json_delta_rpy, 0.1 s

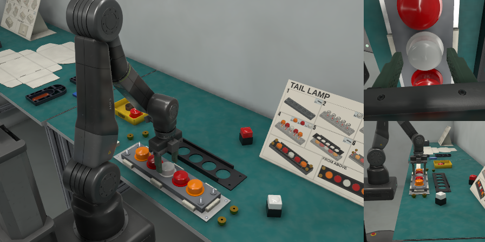R 341 -5 66, 0 0 -100, 100 -1 0, 62. Base. Camera -335 -735 902, 60 58 -55, 69 -73 -2

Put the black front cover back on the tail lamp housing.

{"arm": {"position": {"x": 10.5, "y": -0.4, "z": 9.3}, "grip": 0.93}}
